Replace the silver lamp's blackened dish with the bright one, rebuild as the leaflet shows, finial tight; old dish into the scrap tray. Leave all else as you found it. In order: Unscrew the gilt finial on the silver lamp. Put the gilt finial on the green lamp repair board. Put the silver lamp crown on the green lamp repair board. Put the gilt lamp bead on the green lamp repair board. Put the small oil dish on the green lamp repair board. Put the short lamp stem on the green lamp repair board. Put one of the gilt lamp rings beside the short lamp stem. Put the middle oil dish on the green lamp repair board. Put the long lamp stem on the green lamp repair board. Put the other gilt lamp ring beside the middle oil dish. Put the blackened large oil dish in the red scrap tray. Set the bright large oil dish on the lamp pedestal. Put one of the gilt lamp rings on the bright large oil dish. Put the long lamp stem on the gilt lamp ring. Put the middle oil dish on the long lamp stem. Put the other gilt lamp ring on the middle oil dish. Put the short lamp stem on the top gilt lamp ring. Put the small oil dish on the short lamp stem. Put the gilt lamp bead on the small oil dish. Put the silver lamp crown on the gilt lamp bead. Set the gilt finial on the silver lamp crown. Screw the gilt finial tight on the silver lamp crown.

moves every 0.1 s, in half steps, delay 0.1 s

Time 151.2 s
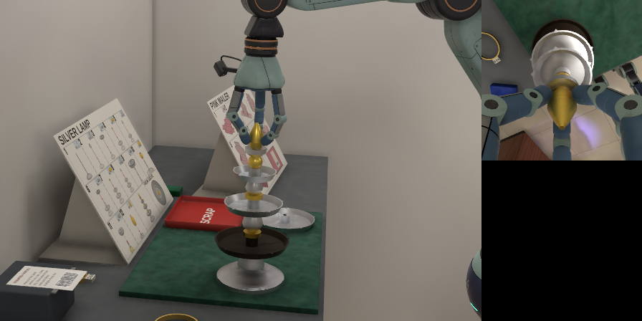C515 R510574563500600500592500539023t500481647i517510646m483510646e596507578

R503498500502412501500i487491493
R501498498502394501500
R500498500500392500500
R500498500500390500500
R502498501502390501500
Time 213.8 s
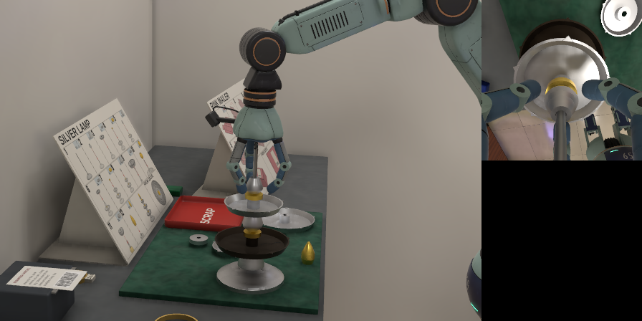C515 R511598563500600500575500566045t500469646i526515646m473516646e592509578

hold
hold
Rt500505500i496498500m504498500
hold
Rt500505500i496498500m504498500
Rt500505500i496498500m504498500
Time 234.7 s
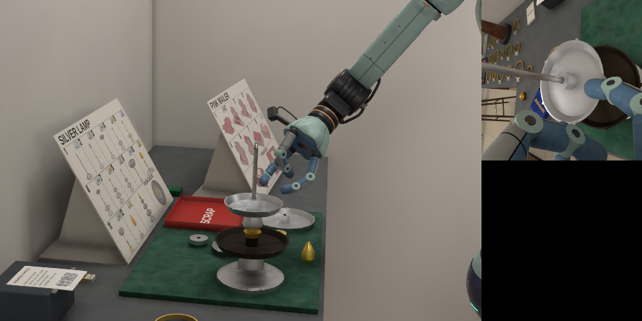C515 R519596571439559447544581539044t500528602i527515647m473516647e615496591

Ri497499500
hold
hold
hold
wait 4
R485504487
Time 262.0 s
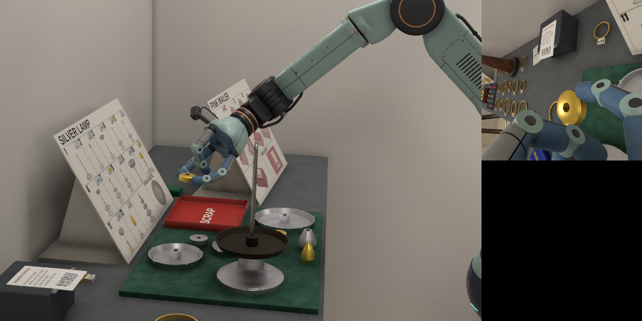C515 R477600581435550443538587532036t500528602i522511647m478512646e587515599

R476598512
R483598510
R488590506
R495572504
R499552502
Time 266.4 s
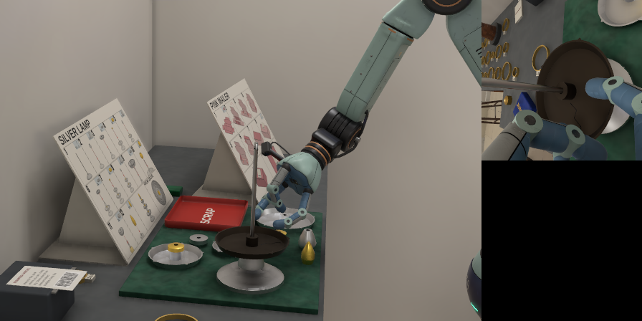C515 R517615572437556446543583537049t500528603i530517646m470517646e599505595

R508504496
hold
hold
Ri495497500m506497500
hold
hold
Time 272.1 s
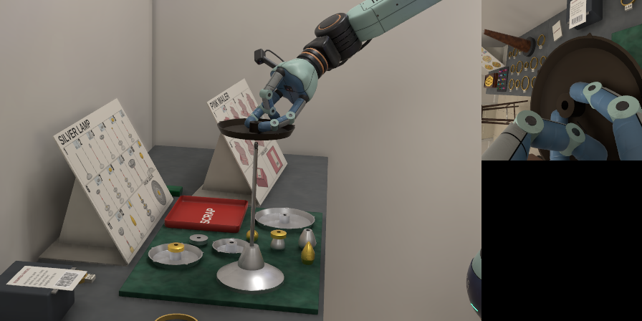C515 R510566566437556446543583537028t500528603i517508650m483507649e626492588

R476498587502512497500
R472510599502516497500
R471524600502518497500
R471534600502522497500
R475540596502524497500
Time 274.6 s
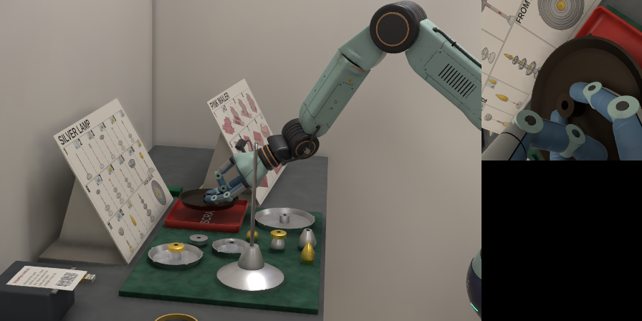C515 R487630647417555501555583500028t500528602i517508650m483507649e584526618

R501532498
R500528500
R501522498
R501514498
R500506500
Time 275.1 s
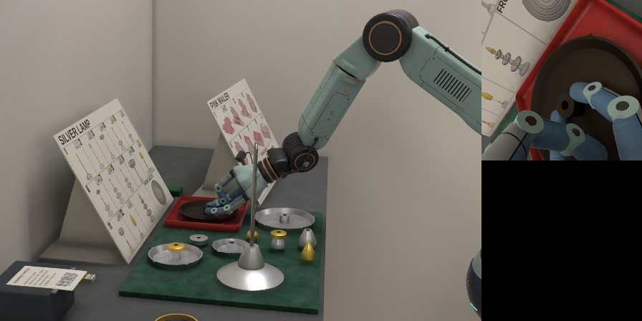C515 R488638647417555502555583501028t500528602i517508650m483507649e581531619

hold
hold
hold
Ri506504500m494504500
Ri509505500m491505500
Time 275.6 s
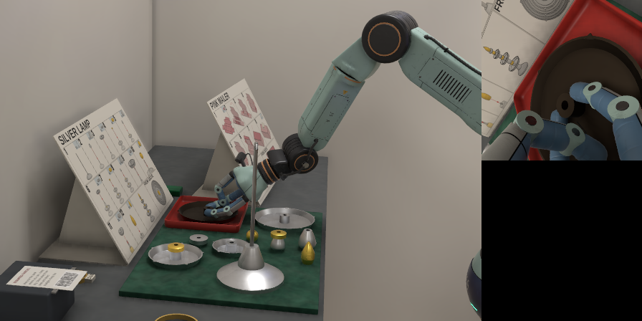C515 R488638647417555502555583501028t500528603i517508650m483507649e580531619

Ri508504499m492504499
Ri506504500m494504500
Ri500501499m500502499
Ri498501498
Rm502501498
hold
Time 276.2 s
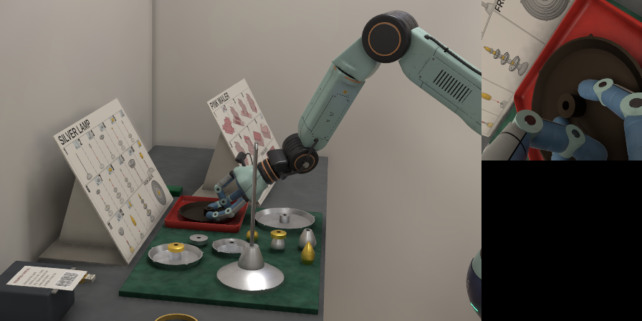C515 R488638647417555502555583501039t500528603i523513648m476513648e580531619

hold
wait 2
R504482501
R511464498
R532460496500502500500
R554468495498504499500
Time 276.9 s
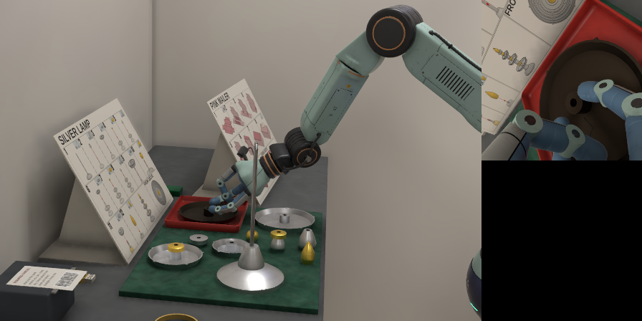C515 R490633647417555502555583501038t500528603i523513647m477513647e582528619

R581480490498508499500
R604490487498510499500
R615498485498512499500
R615504485497514500500
R609510486497512500500
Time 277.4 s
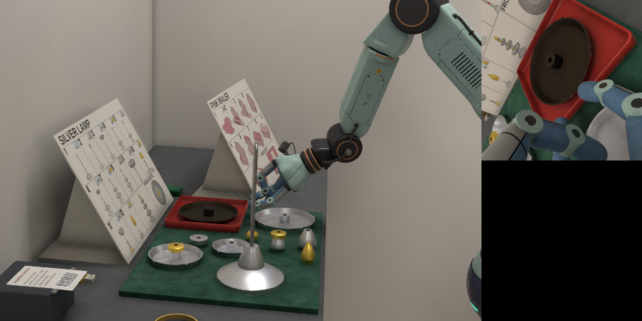C515 R515629644418556509556583495038t500528602i523513647m477513647e593516616

R603512488497510500500
R584510490498506499500
R559508494500504500500
R530506497
R510504497
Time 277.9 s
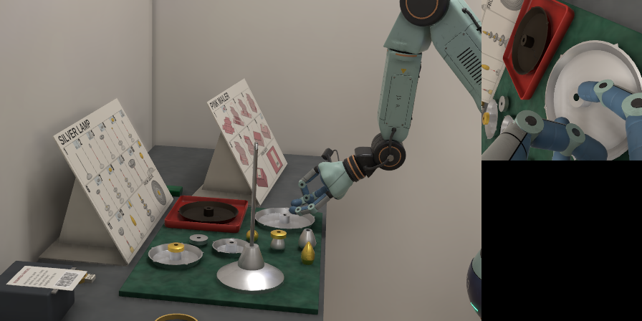C515 R538632641418556515555583490038t500528602i523513647m477513647e598512617

hold
hold
R483508503
R470518503
R472526504
R483528503
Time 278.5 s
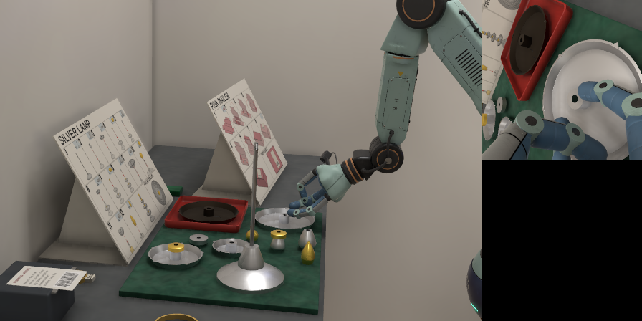C515 R535634641418556515555583490038t500528603i523513647m477513647e596514618

R492522501
R496516499
hold
R500502500
hold
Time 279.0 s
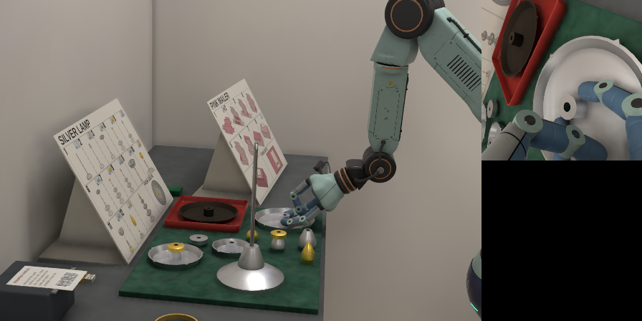C515 R532639642418556515555583490038t500528602i523513647m477513647e592519620

hold
Ri492495500m508495500
Rm508496501
Ri491495500m508495500
Ri491495499m508496499
Ri489495498m511495498
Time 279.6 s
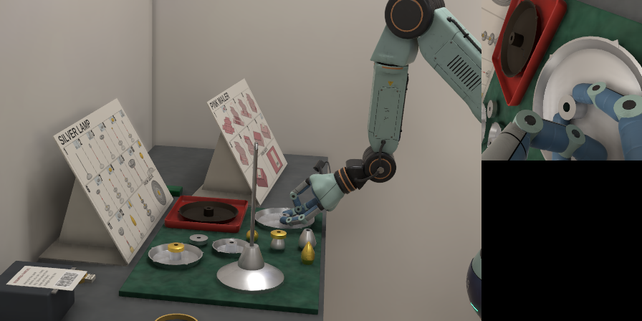C515 R533639642418556515555583490030t500528602i518510648m482510648e592519620

Ri488495496m512495497
Ri488496496
Rm512497496
Rm512498496
hold
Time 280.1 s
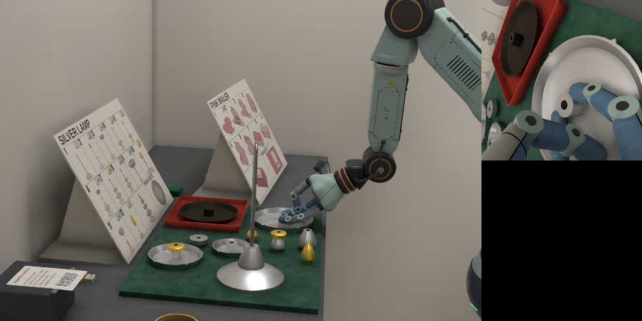C515 R532639642418556515555583490028t500528602i517507649m482507649e592519620

hold
hold
R500480500498498499500
R500456500500496497500
R500432497501490496500
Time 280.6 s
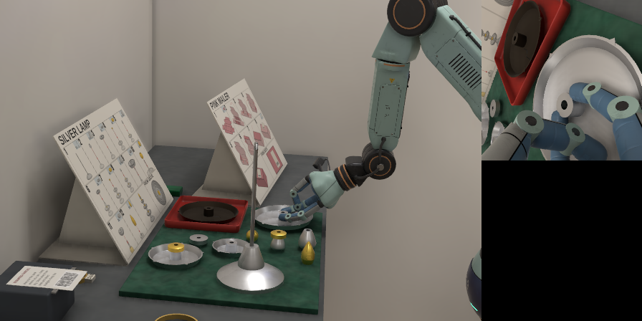C515 R532636642418556514555583490028t500528603i517507649m482508650e593517619

R499412492500484493500
R495402484500476493500
R492396474500468493500
R488396466500464493500
R485400459500462493500
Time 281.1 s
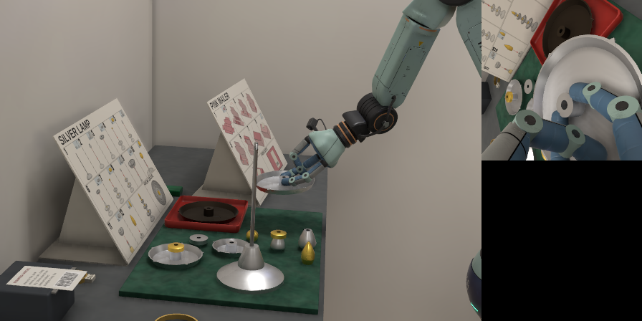C515 R531611636421561496561579503028t500528603i517507649m482508650e611501608

R484408451499458494500
R482412443498456499500
R480418436496458502500
R478422429495458504500
R477428423495462506500
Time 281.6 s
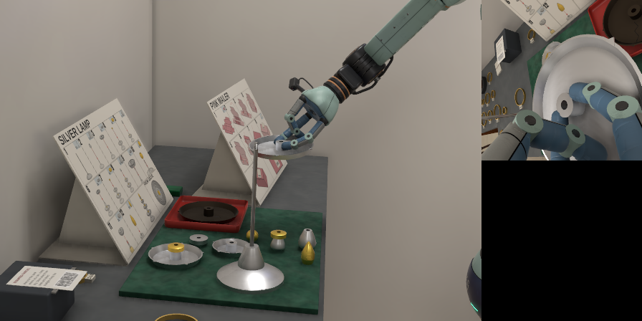C515 R526587621429563467557578526028t500528602i517507649m482508650e622494598

R476434418494466508500
R476440418494470508500
R476450421494478508500
R476458421495486506500
R479464420
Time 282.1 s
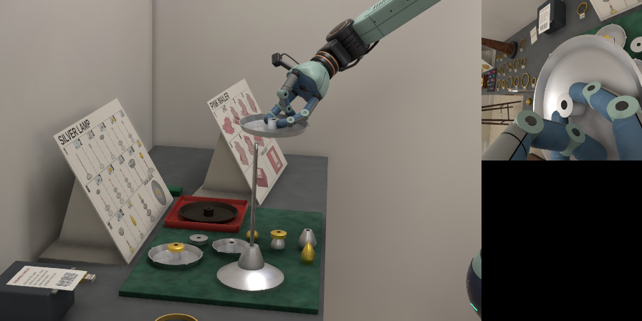C515 R520571598437557447544582536028t500528602i517507649m482508650e625493594

R476468411499498502500
R472474403
R472486403
R476500408
R482508427
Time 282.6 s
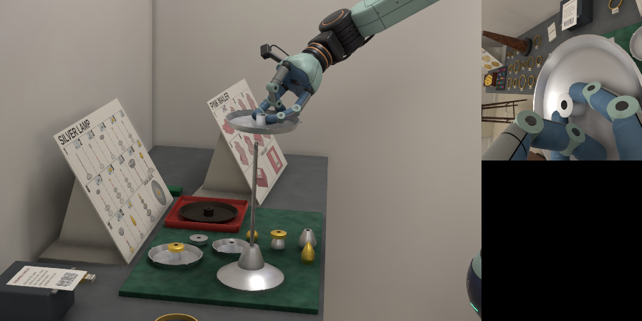C515 R513565573437556446543583537028t500528603i517507649m482508650e628491589

R488512452
R493510475
R498504493
hold
hold
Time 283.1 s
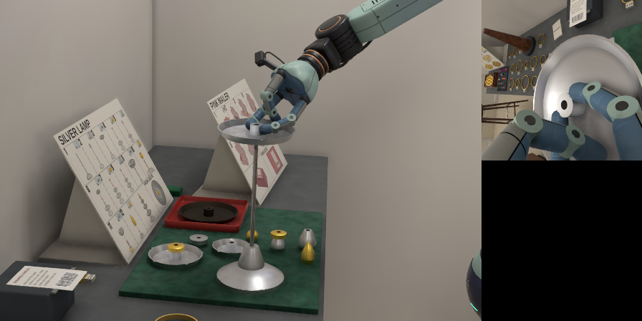C515 R511567564437556446543583537028t500528602i517507649m482508650e626492588

R502510501494500501500
R502520501490500500500
R499520502
R500516500
hold
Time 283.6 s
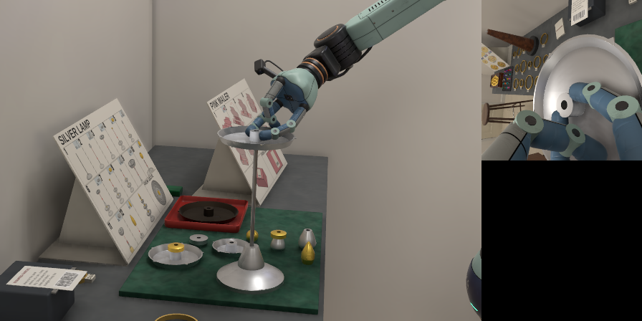C515 R511571564437554443542584533028t500528602i517507649m482508650e624492588

hold
R500500500
hold
R500502500
R500510500
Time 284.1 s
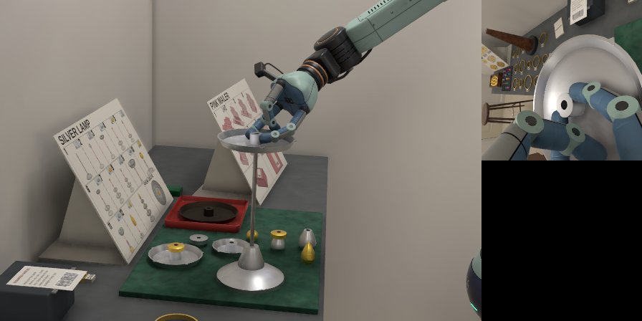C515 R511572564437554443542584533028t500528603i517507649m482508650e623493588

R500522500500498500500
R500536500498494499500
R499552502498488499500
R499568502500484500500
R499578502500480500500
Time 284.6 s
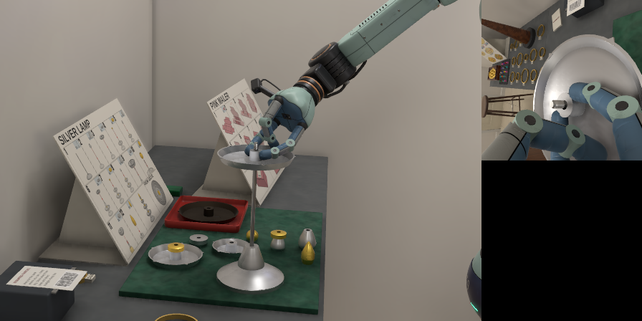C515 R511581564441553439541584535028t500528603i517507649m482508650e617495589

R499582502500478500500
R497580500500480500500
R497580500500480500500
R499582502500480500500
R499578502500480500500
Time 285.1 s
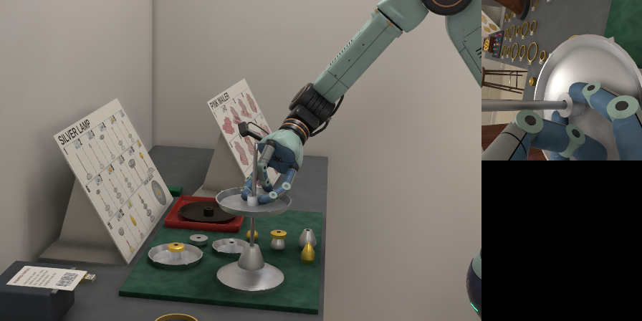C515 R511603564454553429533585542028t500528602i517507649m483508650e599505595

R497572500500482500500
R500560500502486501500
R500546500502492501500
R500532500
R501520498
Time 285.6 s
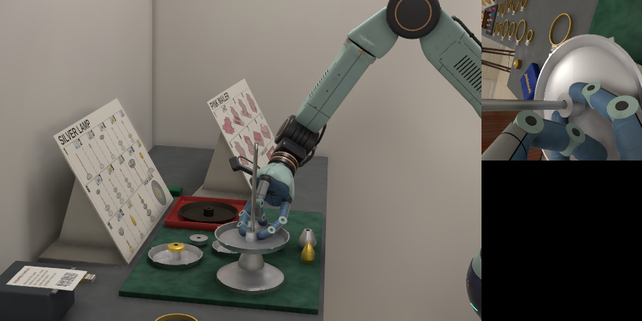C515 R510620564463553424527585546028t500528602i517507649m483508650e585517599

R501510498
hold
hold
hold
Ri506504500m494504500
Ri509505500m491505500
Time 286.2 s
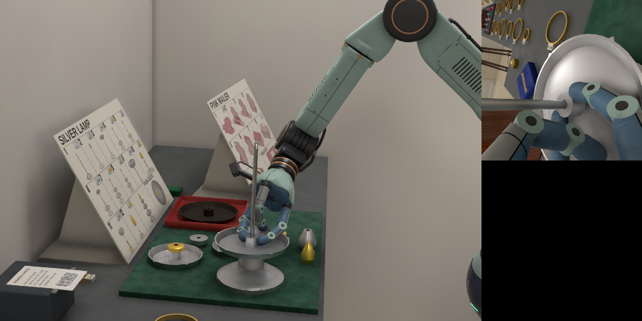C515 R511622564463553424527584546027t500528603i517507649m483508650e584518599

R500500500i508505499m492505499
Ri506504500m494504500
Ri501502499m500501499
Ri498501499m502501499
Ri497501498m502500498
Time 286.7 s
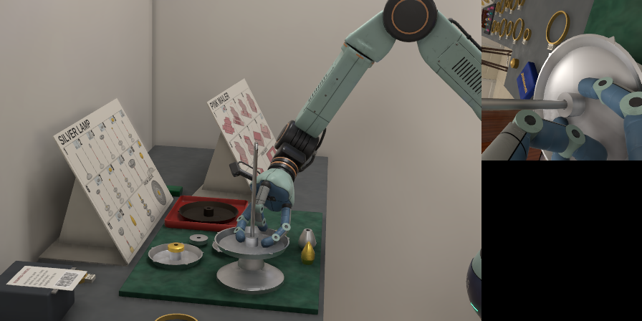C515 R511622564463553424527584546040t500528603i525512649m475513649e584518599

hold
hold
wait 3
R504486508
R507470520
R506456532500504500500
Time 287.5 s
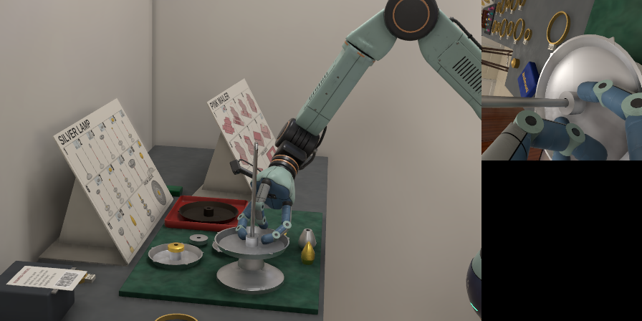C515 R511620565463553424527584546038t500528603i522513647m477513647e584518599

R498452540500508500500
R474462546500512500500
R447480548502516501500
R427502546502520501500
R415518542500524503500
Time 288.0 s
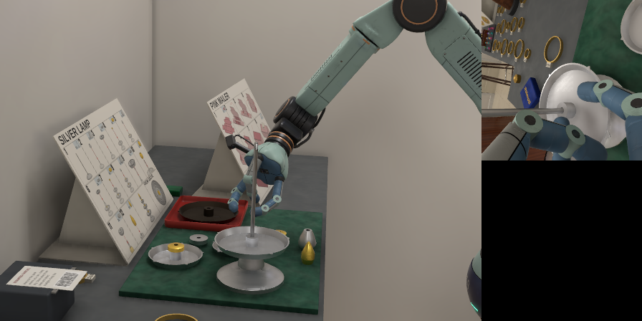C515 R504611577455554429531584544038t500528602i522513647m477513647e589514602

R411532537499528504500
R413542531498528506500
R423548523498524506500
R437552518499518504500
R459548512499514504500
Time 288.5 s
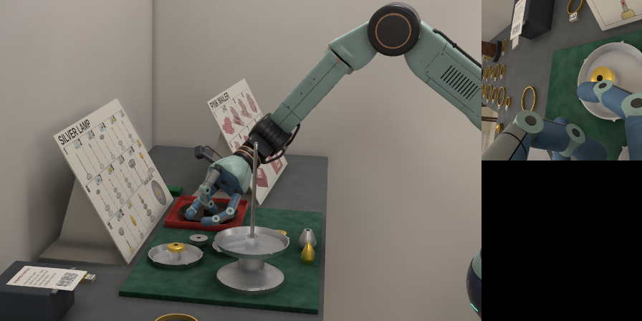C515 R481621586439551440537586535038t500528602i522513647m477513647e579526604

R478540506498510503500
R492524501
hold
R500500500
hold
Ri507504500m494504500
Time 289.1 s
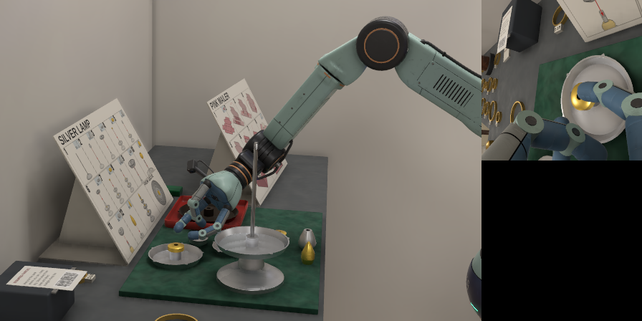C515 R476628587435550443538587532038t500528602i522513647m477513647e574533605

hold
hold
hold
hold
hold
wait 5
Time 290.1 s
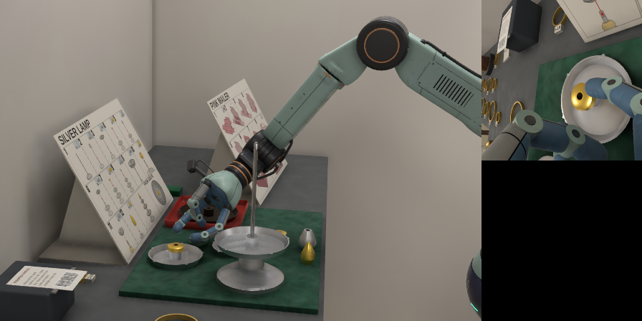C515 R476628587434550443538587532048t500528602i529517647m471517647e574533605

R489510492
R480520483503500500500
R480528483
R487530488
R494524495
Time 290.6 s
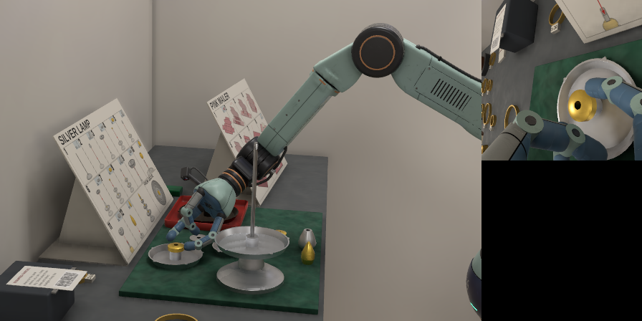C515 R473633584435550443538586533048t500528602i529517647m471517647e571537604

R498516499
R500508500
hold
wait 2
Ri490495500m509495500
hold
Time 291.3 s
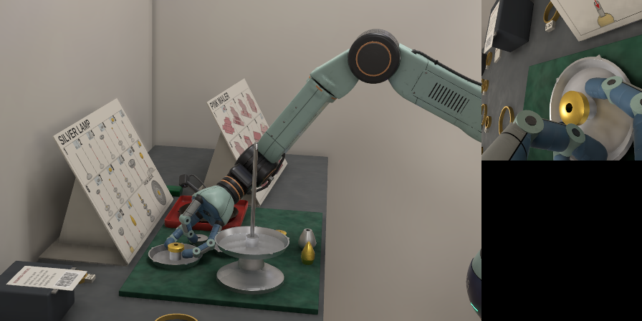C515 R472636584435550444538586533048t500528602i529517647m471517647e569540604

hold
Ri496497499m505497499
Ri494496498m508496498
Ri491496497m510496497
Ri489496497m512496496
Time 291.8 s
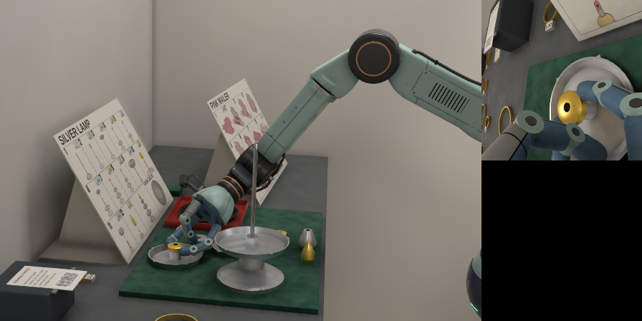C515 R472636584435550444538586533037t500528603i523512647m477512648e569540604

Ri486498496m514497495
Ri484499495m515499494
Ri482500493m516500493
hold
hold
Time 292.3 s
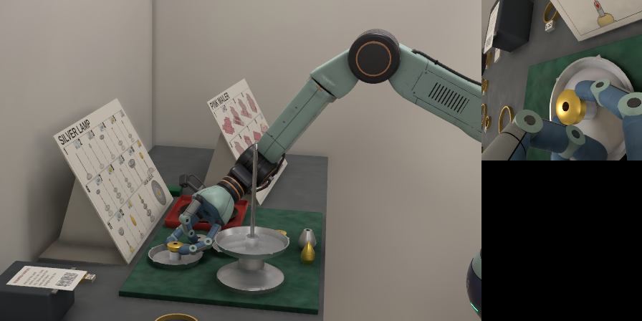C515 R472636584435550444538586533035t500528602i522511647m479511647e569540604

R500478500
R500452500
R501424498
R504406498
R508394496
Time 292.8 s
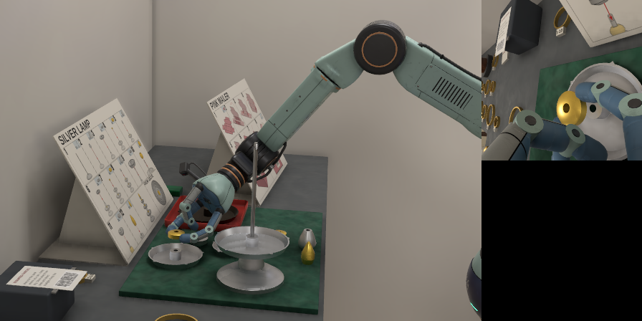C515 R472626584434550444538586533035t500528602i521511647m478512647e573534603

R512390494
R517390490502500501500
R522394487
R527396483
R535396479501498498500
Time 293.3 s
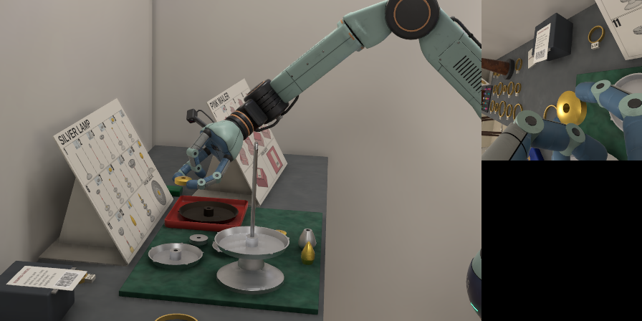C515 R476597582434550444538586534035t500528602i521511647m478512647e586516599

R547402473
R558412468
R570426462500500500500
R581440457
R586462454
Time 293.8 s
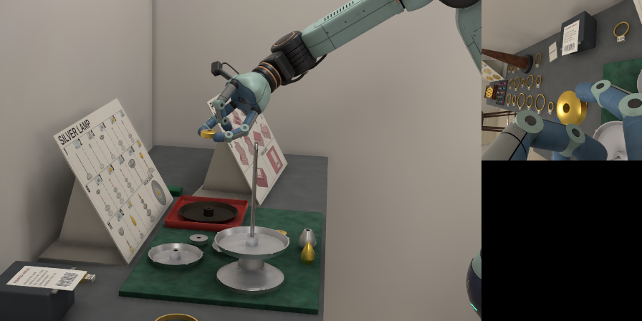C515 R490572574434551445538586534035t500528603i521511647m478512647e607500593

R583480454501498498500
R566494464
R545500476
R522502487500500500500
hold
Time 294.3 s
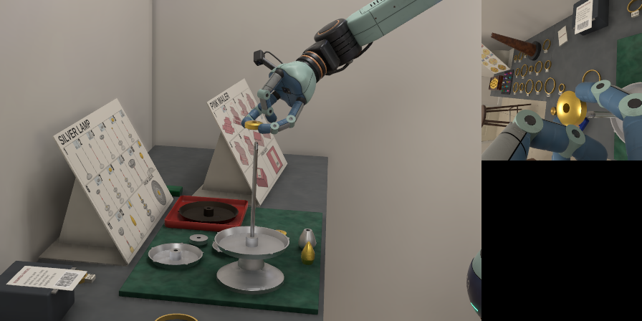C515 R510567564434552445538586535035t500528602i521511647m478512647e626492588

hold
hold
R499514502
R498526503498498499500
R496528502
